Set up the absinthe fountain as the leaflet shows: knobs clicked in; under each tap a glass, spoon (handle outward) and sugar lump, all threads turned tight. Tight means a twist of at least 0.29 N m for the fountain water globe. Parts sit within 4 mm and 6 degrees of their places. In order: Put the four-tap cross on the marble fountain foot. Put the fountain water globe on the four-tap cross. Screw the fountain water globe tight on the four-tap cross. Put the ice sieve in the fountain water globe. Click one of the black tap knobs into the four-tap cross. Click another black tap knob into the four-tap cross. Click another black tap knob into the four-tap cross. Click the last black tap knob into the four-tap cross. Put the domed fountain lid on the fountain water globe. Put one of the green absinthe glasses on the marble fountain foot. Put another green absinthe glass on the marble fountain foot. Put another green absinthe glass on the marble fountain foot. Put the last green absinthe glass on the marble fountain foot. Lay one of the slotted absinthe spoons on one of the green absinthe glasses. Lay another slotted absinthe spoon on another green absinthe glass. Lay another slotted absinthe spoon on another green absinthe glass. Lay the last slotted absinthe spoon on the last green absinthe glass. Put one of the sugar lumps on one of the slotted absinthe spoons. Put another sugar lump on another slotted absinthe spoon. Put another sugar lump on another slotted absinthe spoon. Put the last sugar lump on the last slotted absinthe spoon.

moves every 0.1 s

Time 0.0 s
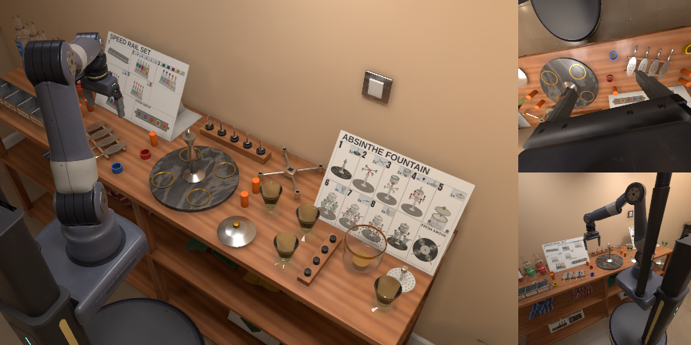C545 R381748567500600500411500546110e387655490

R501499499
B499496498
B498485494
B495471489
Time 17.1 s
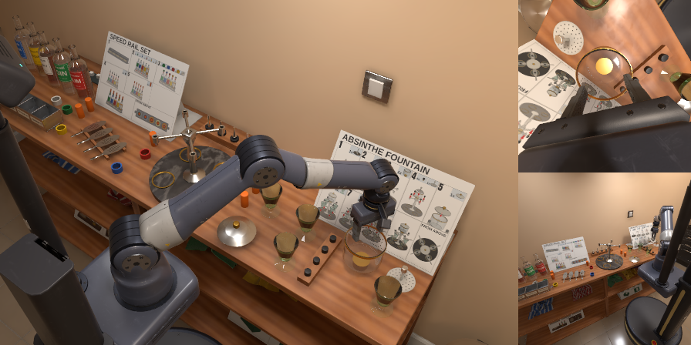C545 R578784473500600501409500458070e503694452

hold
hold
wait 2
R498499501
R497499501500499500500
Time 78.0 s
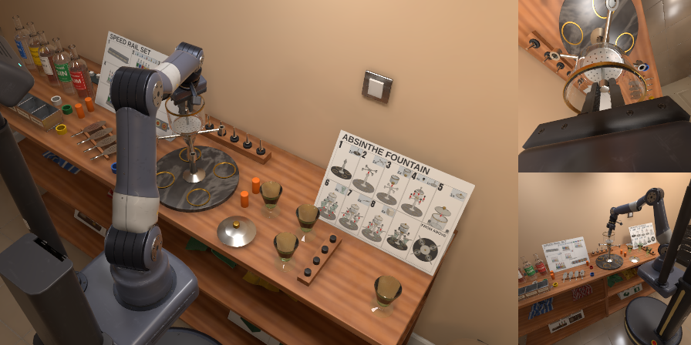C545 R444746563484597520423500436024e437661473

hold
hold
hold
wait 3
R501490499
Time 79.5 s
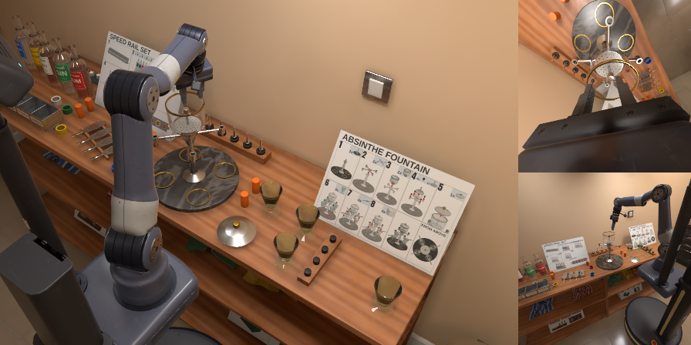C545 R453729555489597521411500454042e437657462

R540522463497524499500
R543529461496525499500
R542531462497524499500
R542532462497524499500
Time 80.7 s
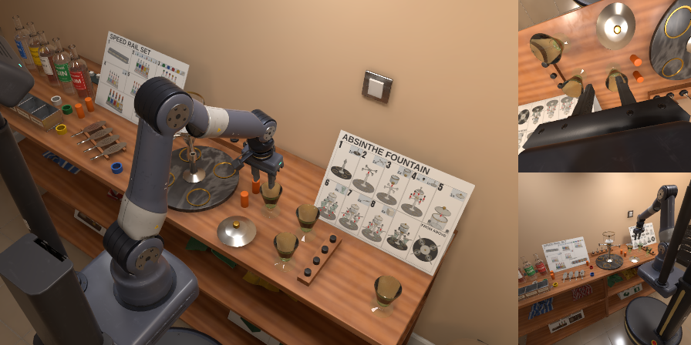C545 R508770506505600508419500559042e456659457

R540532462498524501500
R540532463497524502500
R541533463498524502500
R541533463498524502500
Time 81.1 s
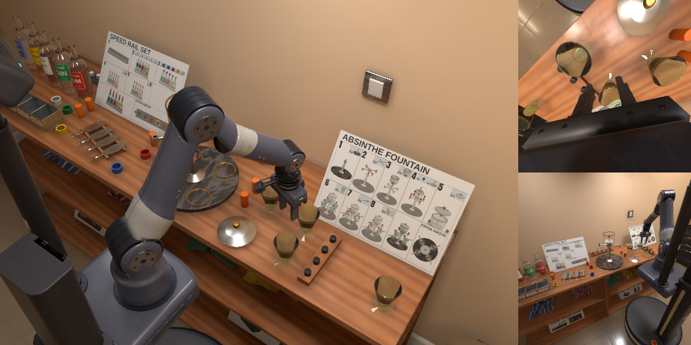C545 R526784489504600503446499584042e472666457

R539532463498524502500
R535528468499521502500
R529524473499518501500
R521517481499513501500
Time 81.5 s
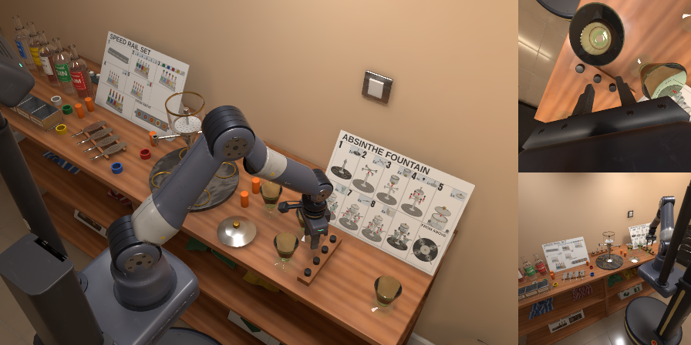C545 R541797475500600500476500597042e487677454

R513510488500507500500
R506504494500504500500
hold
R500500500
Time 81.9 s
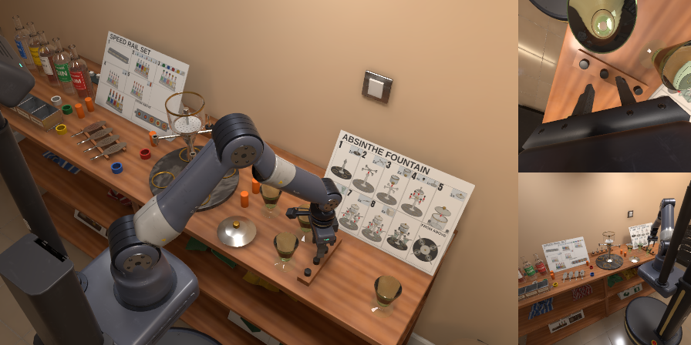C545 R545800472500600500483500599042e491679453

hold
hold
R499499500
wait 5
R498500500
hold
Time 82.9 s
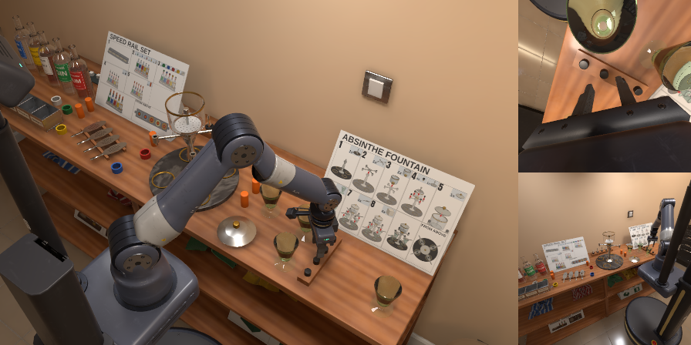C545 R545800472500600500483500599042e491679453

R499499500
hold
hold
R500508500
R500517499
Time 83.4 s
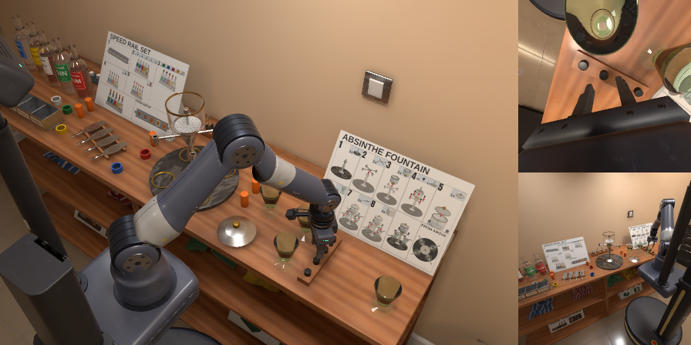C545 R545803472500600500483500599042e491680453

R500522499
R500523499
R500521499
R499518499
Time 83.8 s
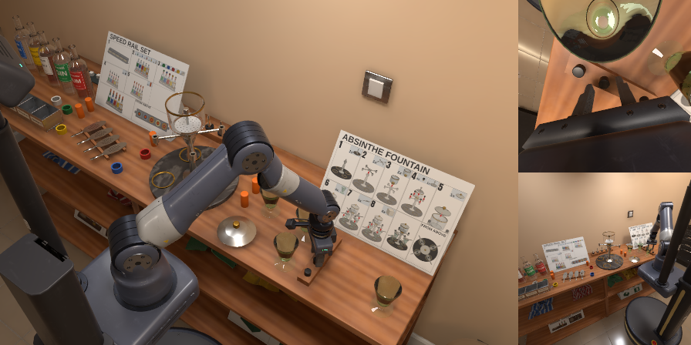C545 R545812472500600500483500599042e496686455

R499511500
R499507500
hold
hold
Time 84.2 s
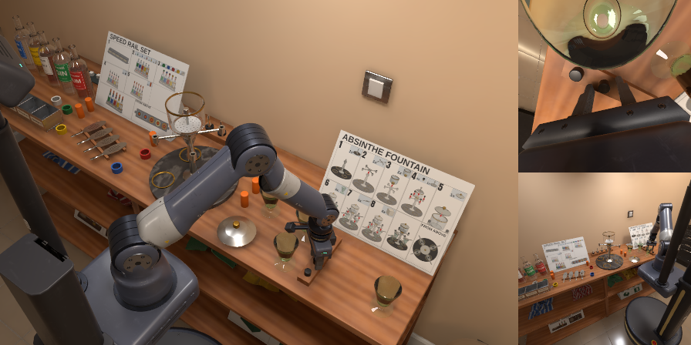C545 R545815472500600500483500599042e498688455

R500499500500500499460
R500500500500500500460
R499500500500499500464
hold
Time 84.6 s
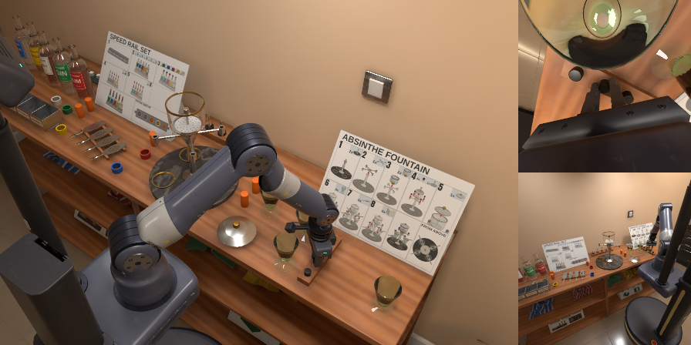C545 R545815472500600500482500598020e498688455

hold
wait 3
R500491499
R499481500
R497472501500498500500
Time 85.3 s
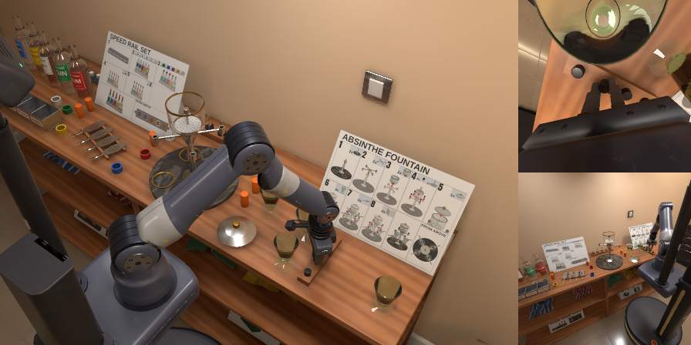C545 R545811472500600500482500598019e496686455

R493467503500494500500
R488459506500488500500
R482453509500482500500
R476449513500476501500
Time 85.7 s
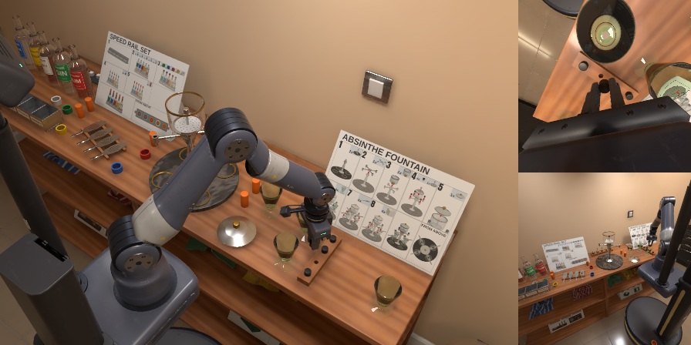C545 R540794475501600500466500594019e485674453

R471448516500471501500
R466452519500469500500
R461459521500468500500
R456468524500467501500
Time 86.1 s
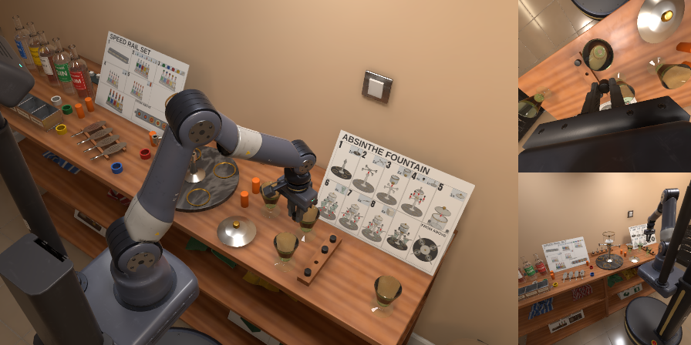C545 R525774483501600500427501569019e467662452

R451475527500466501500
R448481529500465501500
R446484530500464501500
R445486531500465501500
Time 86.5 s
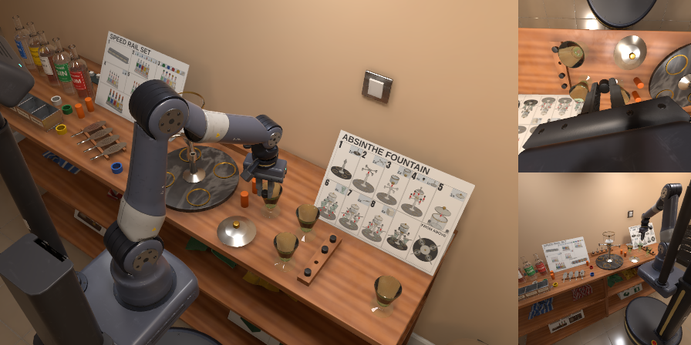C545 R503764495500600500403500523019e451656451

R445487531500465500500
R445486531500465500500
R445486531500465501500
R445486531500465501500
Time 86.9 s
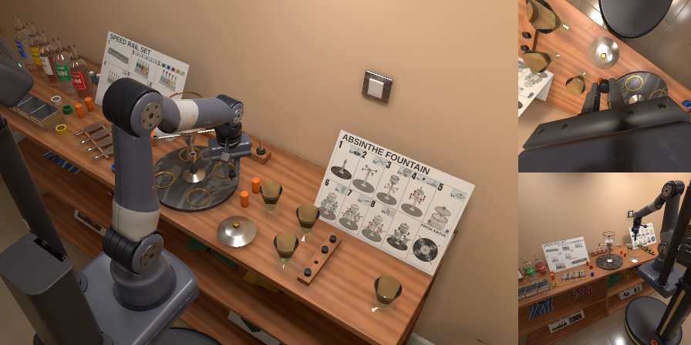C545 R479758508501600500404501471019e440654450

R445486532500464501500
R445486532500465501500
R446486531500465501500
R445486532500465501500
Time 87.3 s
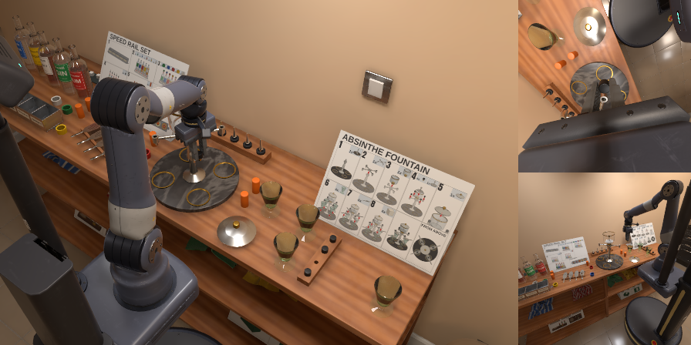C545 R455752522501600500433500426019e434653451

R447488532500466501500
R448492535501466501500
R451497539501468501500
R456504542500471501500
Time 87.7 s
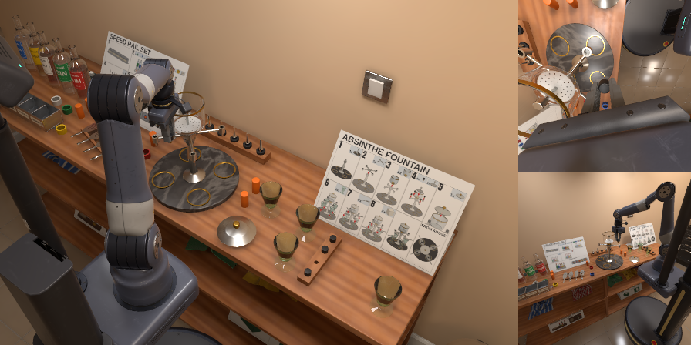C545 R432748537501600500477500403019e429655460

R461510544500473501500
R468514539500478501500
R476515532501483500500
R485514521501489500500
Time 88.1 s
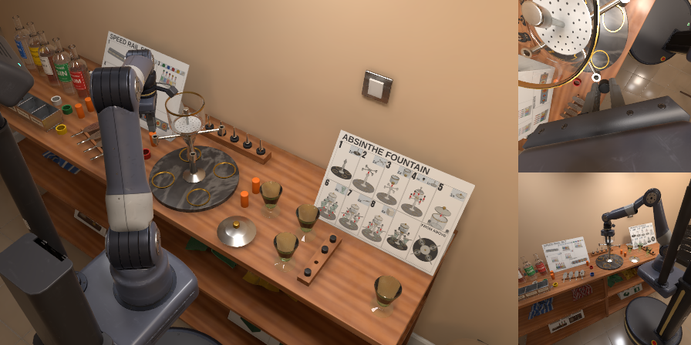C545 R418753553500600499512499401019e425662476

R492511511501494501500
R497507505
R500504501
hold
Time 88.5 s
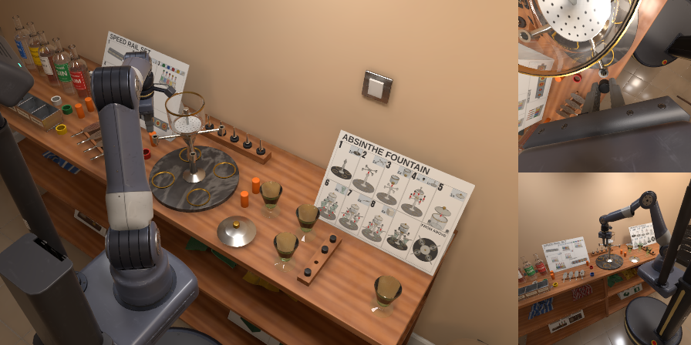C545 R416757557500600500517500401019e424664479

hold
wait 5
R501499498
hold
hold
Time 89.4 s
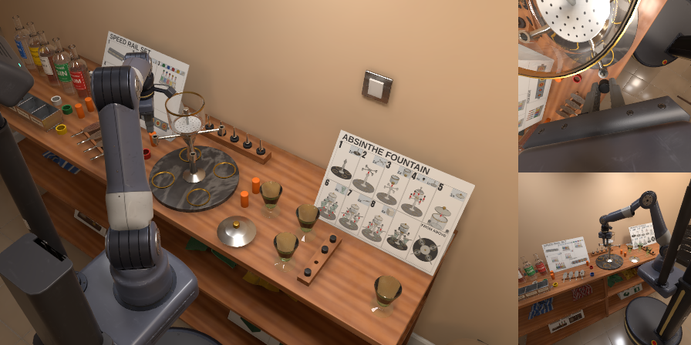C545 R416757556500600500517500401019e424664479

R501499499
hold
R502500499
R504505499
R506510500
R506512500
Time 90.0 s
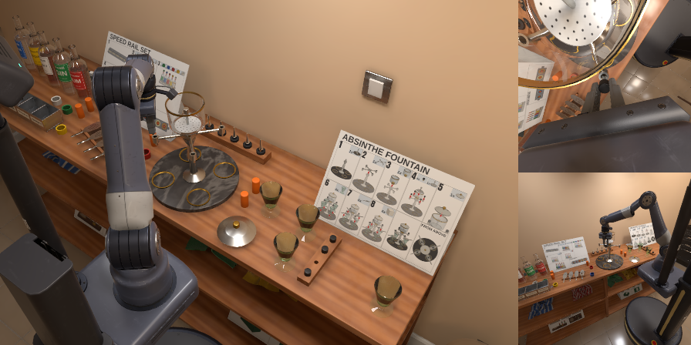C545 R417760557500600500517500401019e424665480

R504513499
R502510498
R501507498
R501507499
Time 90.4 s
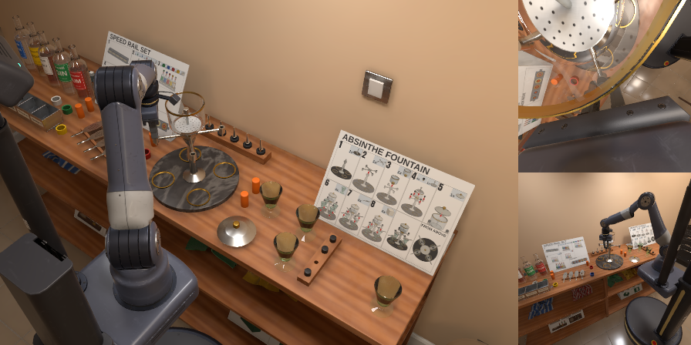C545 R418764557499600500517500401019e425666482

R501507499
R501508499
R501511499
R501511498
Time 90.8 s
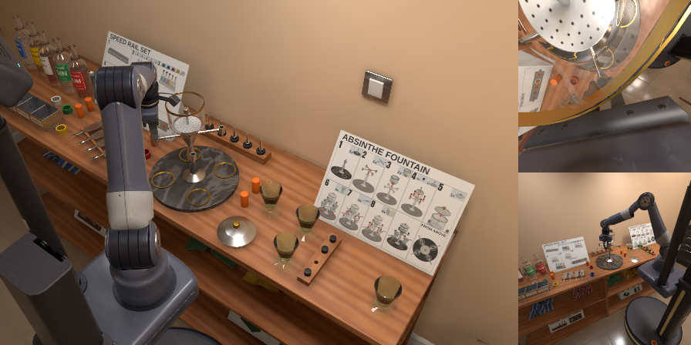C545 R418765557499600501517501401019e425666483

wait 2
R501504498
R501499498
R501497498
hold
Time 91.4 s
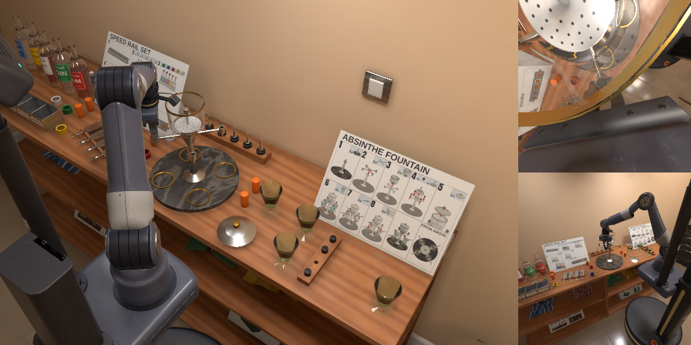C545 R418765557499600500517500401019e425666482

hold
R501498498500500500523
R501499498
hold
hold
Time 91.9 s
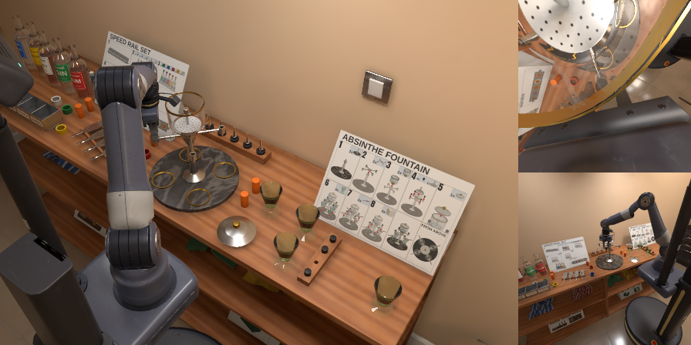C545 R418765557499600500517501401037e425666482

hold
hold
hold
hold
R501490499
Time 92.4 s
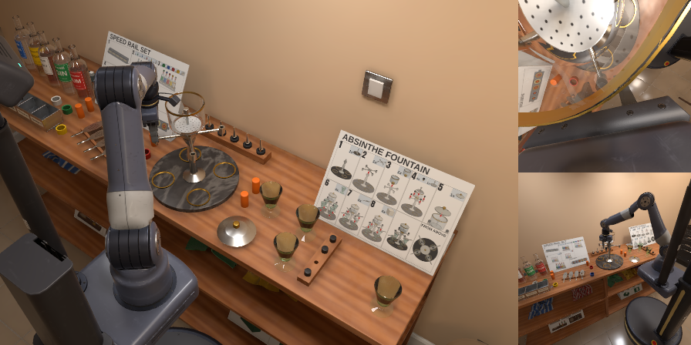C545 R418765557500600500517500401042e425666482

R501480498
R504474493500501500500
R507472485500503500500
R513473473500506500500
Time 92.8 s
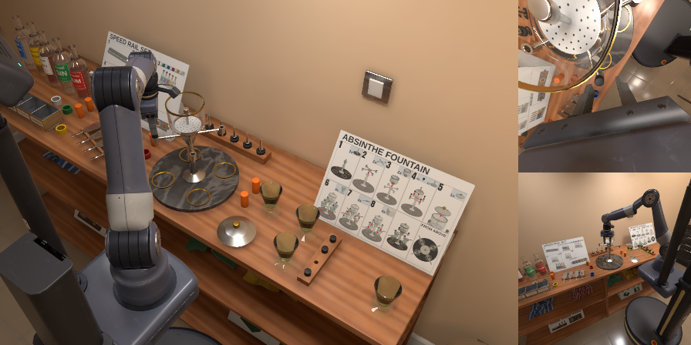C545 R420753552500600500514501401042e425662476

R519474462500509500500
R525478453500511500500
R530482447500513501500
R536488446499514502500
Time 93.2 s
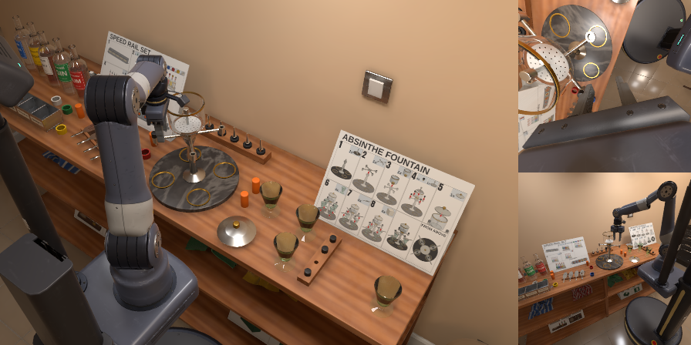C545 R432745532498600501496501400042e429654456

R540495451499514502500
R546504457500516503500
R550511464500517504500
R555518470500519504500
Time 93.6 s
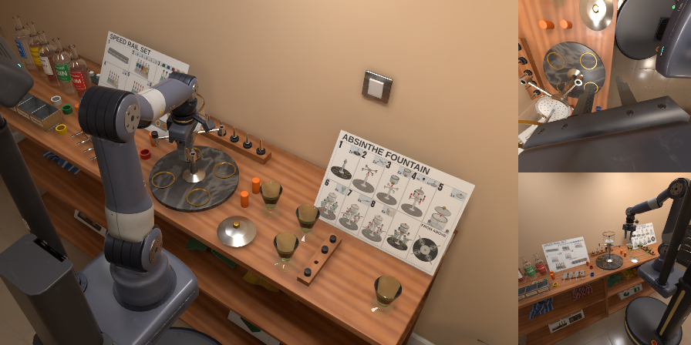C545 R452747514493600502471500404042e431652442

R557523475501521503500
R558527479501521503500
R558528480501521503500
R558529481502522502500
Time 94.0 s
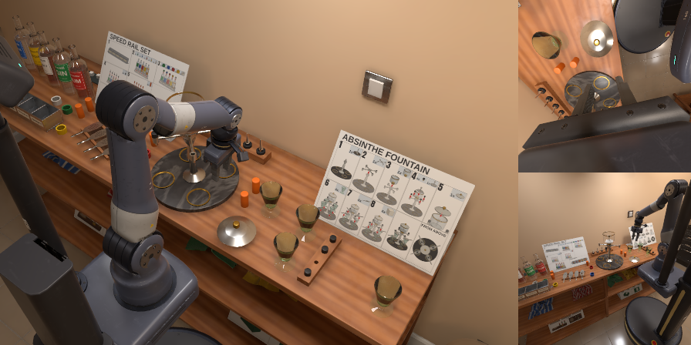C545 R477759505489599508442500418042e438653446

R558528481502522502500
R558528481502522502500
R560529480502522502500
R560530481503522501500
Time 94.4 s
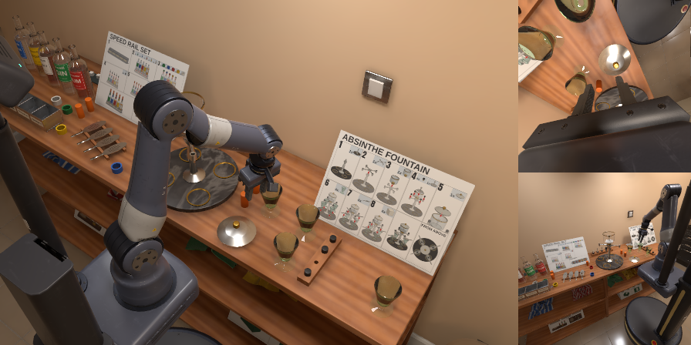C545 R502771497488598515419499442042e455657452

R559530481503522501500
R559530481503520500500
R559532481502518500500
R557533482502515500500
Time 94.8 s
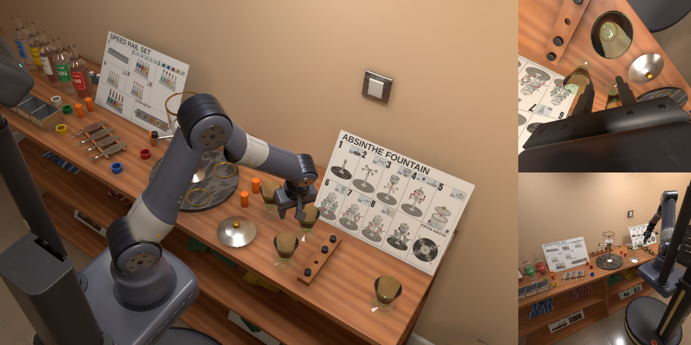C545 R528784489492597522406499467042e474667453

R556534483502512500500
R550531485502510500500
R543527486501508499500
R530519490501506499500
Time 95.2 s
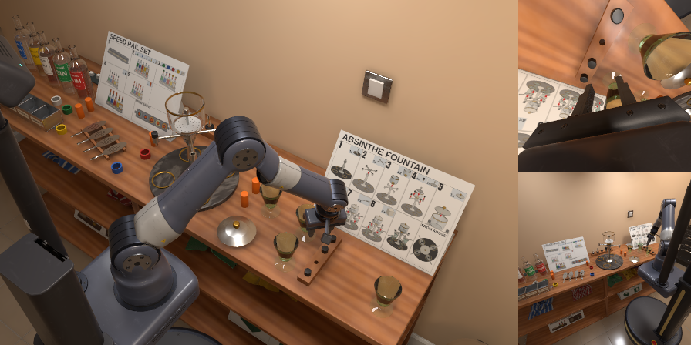C545 R548797483495597525402500480042e492680451

R520513494
R510506497500502499500
hold
hold
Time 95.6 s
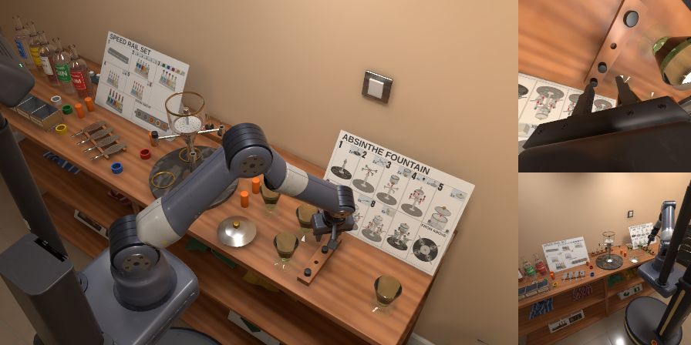C545 R552799482496597526401500483042e496684450

hold
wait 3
R498500501
hold
hold
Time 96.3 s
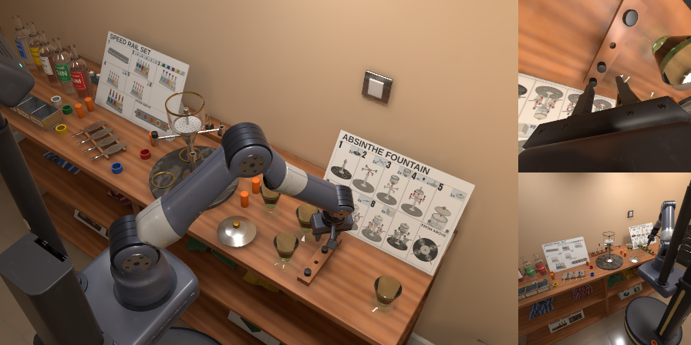C545 R551799483496597525401500483042e496684451

hold
R500508500
R500517500
R499522500
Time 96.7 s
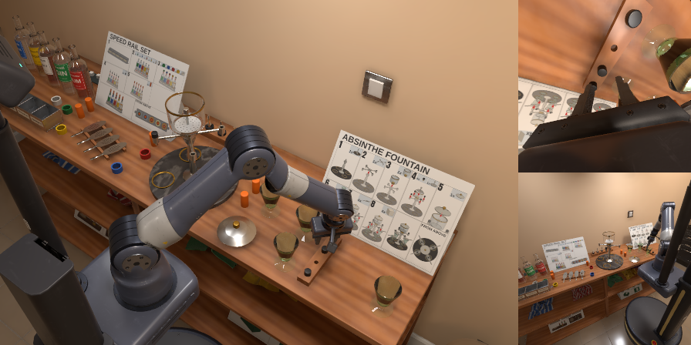C545 R552804483496597525401500483042e497686451

R499523500
R499521500
R500517500
R500511500
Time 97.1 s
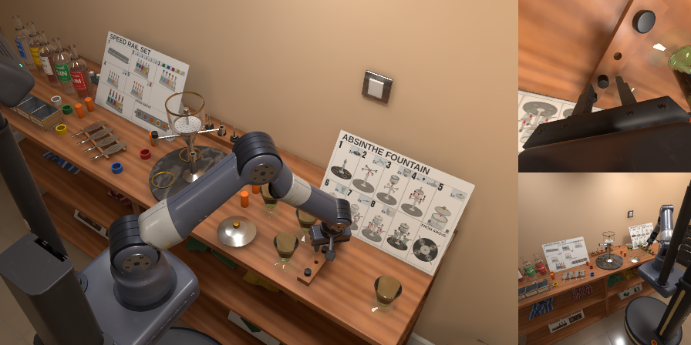C545 R552813483496597525401500483042e501692452

R499507500
R500503500
hold
hold
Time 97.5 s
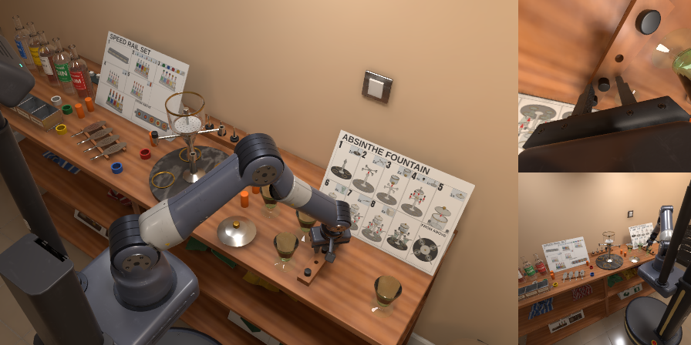C545 R552814483496597525401500483042e502693453

R499499499500500500460
R499499499500500500460
R499499500500500500460
hold
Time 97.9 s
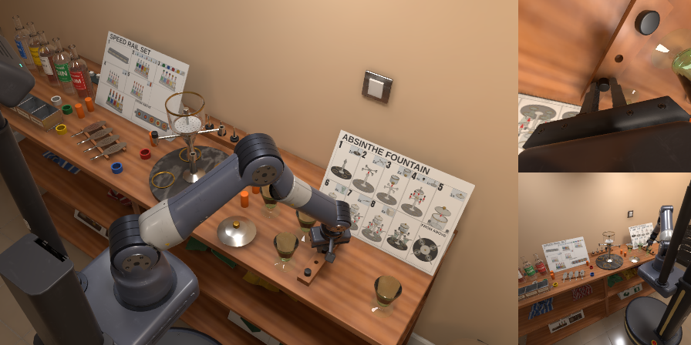C545 R552814483496597525401500483020e502693453

hold
hold
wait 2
R499491499
R499481500
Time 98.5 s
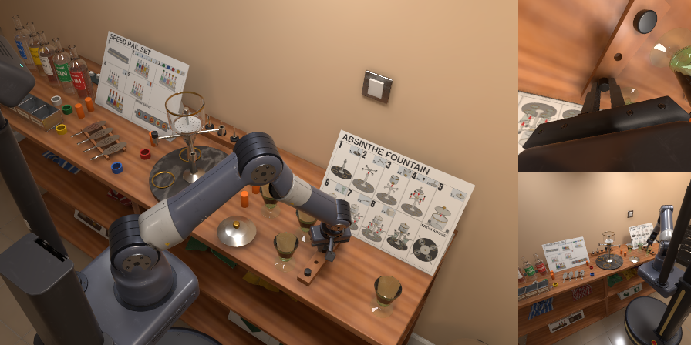C545 R552812483496597525401500483019e501692452

R495473501500499500500
R488470504
R478466508500499500500
R469464512500498500500
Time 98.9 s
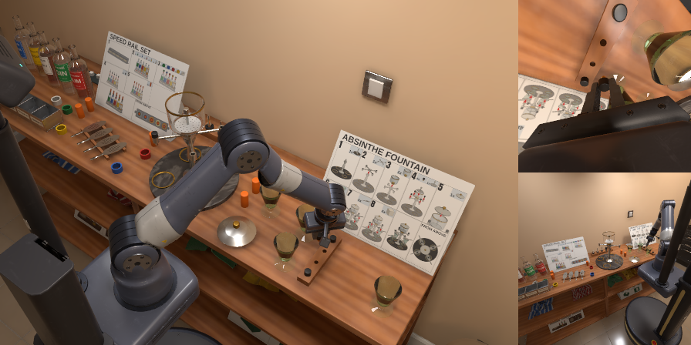C545 R545798485496597525402500482019e494682452

R458463516500497500500
R451464518500497501500
R448465521500496501500
R448468524500496501500
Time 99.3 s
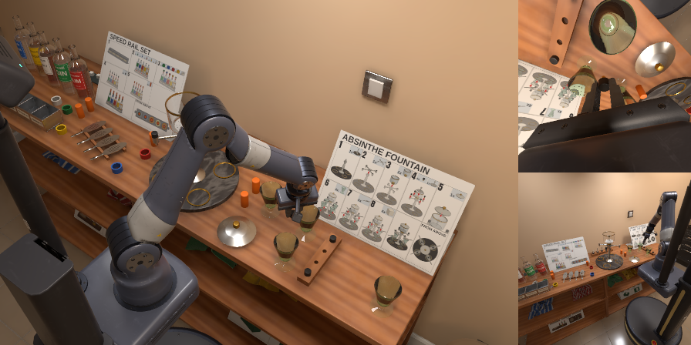C545 R524783494494597525403500477019e476668453

R446471526500496500500
R446474528501495500500
R445476530501494501500
R445477531500494501500
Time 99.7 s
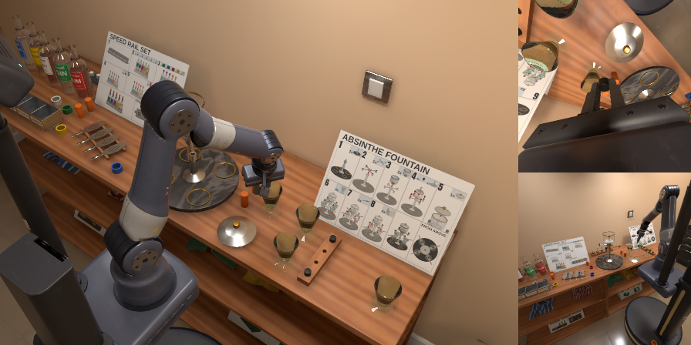C545 R500772506493597524405501469019e457659454

R444477532500495501500
R445478532501495501500
R445478533501495501500
R445479534500496501500
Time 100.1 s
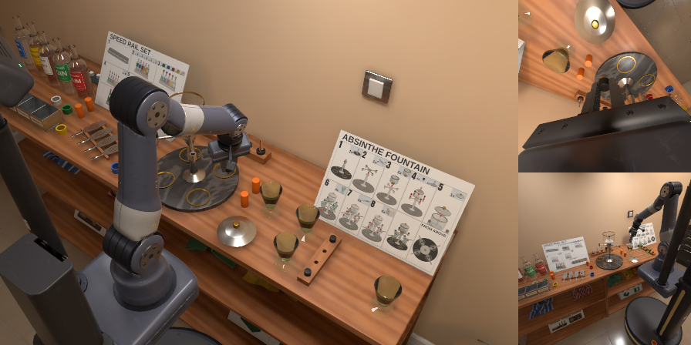C545 R476762520491597524407500463019e443655452

R447481534500497501500
R448482534501497500500
R456487529501497501500
R464491523
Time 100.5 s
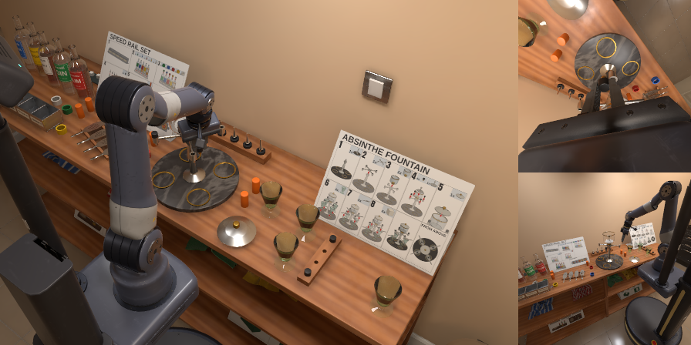C545 R455756533490597523409500459019e436654453

R478498515500499501500
R488502509
R495503504
R499502501501499500500
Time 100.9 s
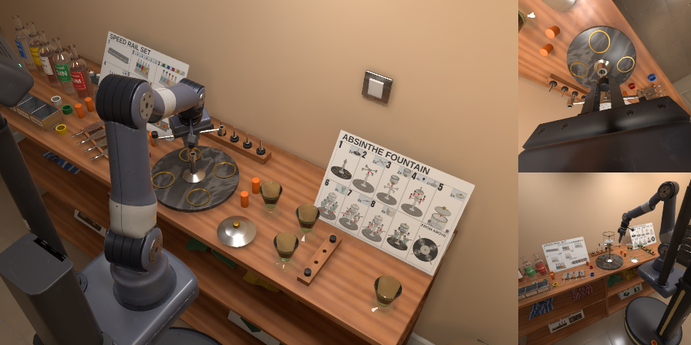C545 R450756537489597523409500458019e435654455

R500502499
R500501499500500500500
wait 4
R501499499
hold
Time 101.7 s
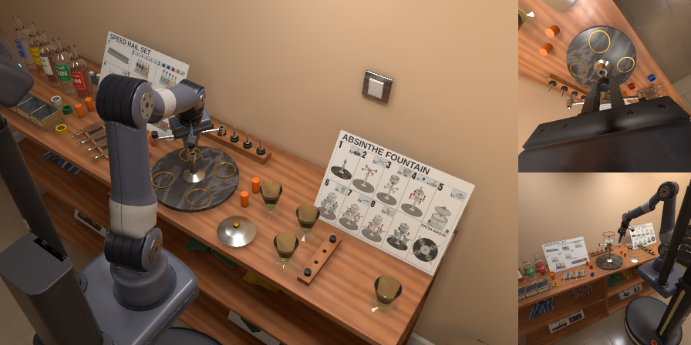C545 R450757537489597523409500458019e435654455

R501499499
hold
R501500499
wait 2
R500505500
R501511500
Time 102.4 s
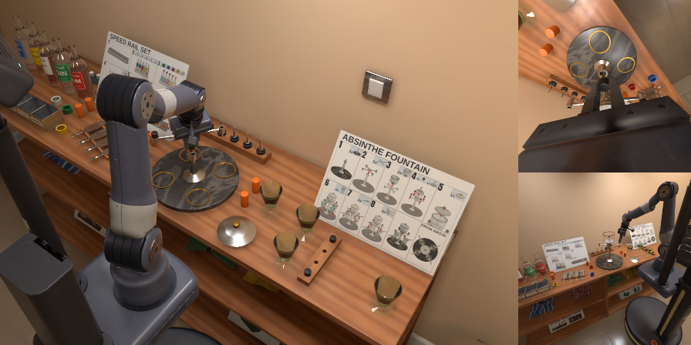C545 R450759537489597523409500458019e436655456

R501513500
R501512500
R500509500
R500507499
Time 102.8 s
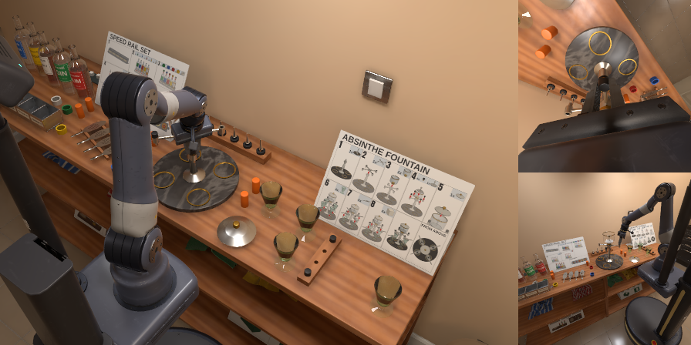C545 R450763537489597523409500458019e437656459

R500507499
R501507499
R501509499
R501511499
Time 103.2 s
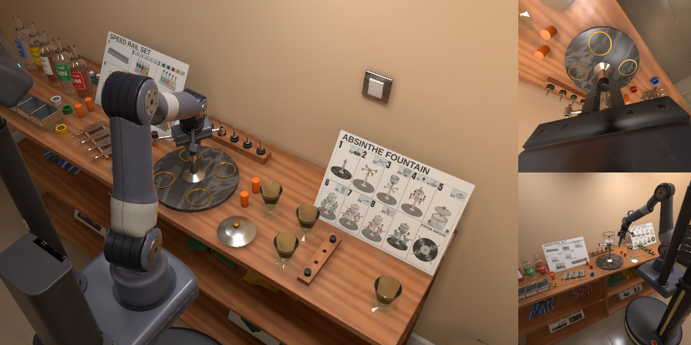C545 R450765537489596524409500458019e437656460

R501511499
hold
hold
R501505499
R501499499
